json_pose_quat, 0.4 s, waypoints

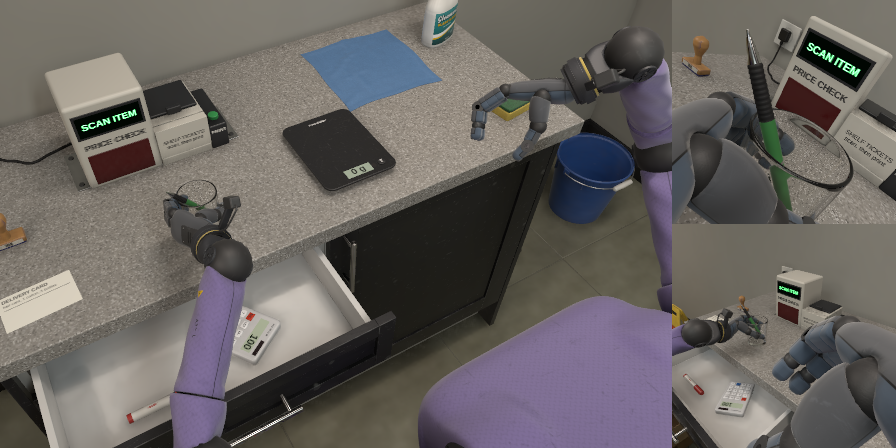R 464 -35 1222, -20 60 -78, 91 40 7, 48, tips 17 8 106, 26 72 107, 7 72 107. L 761 335 1004, 71 -54 -44, -60 -80 2, 55, tips 17 -3 106, 26 -74 107, 7 -74 107. Camera 4 504 1790, 57 -34 -75, -50 -87 1
{"right": {"position": [0.464, -0.035, 1.222], "rotation": [0.262, -0.506, -0.795, -0.209], "gripper": 0.048, "thumb": [0.017, 0.008, 0.106], "index": [0.026, 0.072, 0.107], "middle": [0.007, 0.072, 0.107]}, "left": {"position": [0.761, 0.335, 1.004], "rotation": [0.173, 0.807, -0.263, 0.499], "gripper": 0.055, "thumb": [0.017, -0.003, 0.106], "index": [0.026, -0.074, 0.107], "middle": [0.007, -0.074, 0.107]}}

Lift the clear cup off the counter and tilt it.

{"right": {"position": [0.483, 0.004, 1.201], "rotation": [0.145, -0.470, -0.849, -0.193], "gripper": 0.034, "thumb": [0.017, 0.016, 0.106], "index": [0.026, 0.064, 0.107], "middle": [0.007, 0.064, 0.107]}, "left": {"position": [0.674, 0.292, 1.017], "rotation": [0.229, 0.821, -0.343, 0.395], "gripper": 0.040, "thumb": [0.018, -0.029, 0.105], "index": [0.026, -0.051, 0.102], "middle": [0.007, -0.061, 0.105]}}
